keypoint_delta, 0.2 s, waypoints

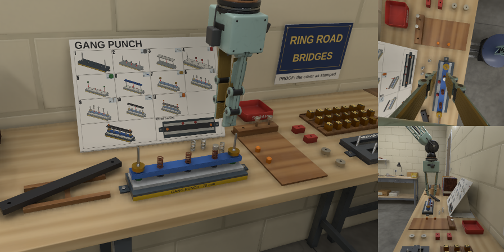R 110 371 760, 1 100 2, 35 1 -94, 32. Camera 533, 3 48 88, 100 -6 0

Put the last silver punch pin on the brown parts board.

R485521478498501497498499497
